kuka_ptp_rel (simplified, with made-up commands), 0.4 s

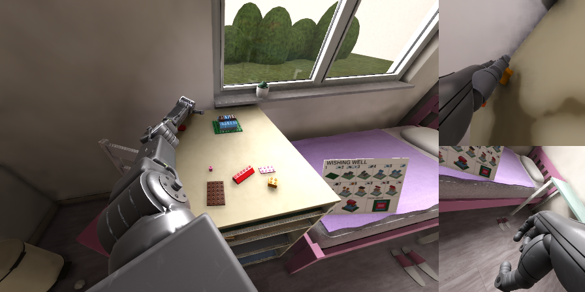R joints 118 104 -116 112 83 -57 2, 420 -468 887, 0 0 -100, 99 14 0, 22, tips 14 15 90, 13 63 92, 5 37 62, -8 34 55, -18 33 50. L joints 30 68 -8 40 36 -50 26, 406 818 817, -2 17 -98, -48 -87 -14, 25, tips 47 -87 62, 22 -121 81, 4 -129 86, -14 -120 85, -34 -103 72. Torso joints 622. Base. Head 55 41. Camera 100 70 1300, 43 62 -66, 82 -57 0

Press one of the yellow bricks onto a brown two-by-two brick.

R: GRIP(22.2)
L: PTP_REL {A1 -14.04, A2 3.35, A3 4.54, A4 11.58, A5 2.29, A6 -2.59, A7 9.10}
L: GRIP(24.5)
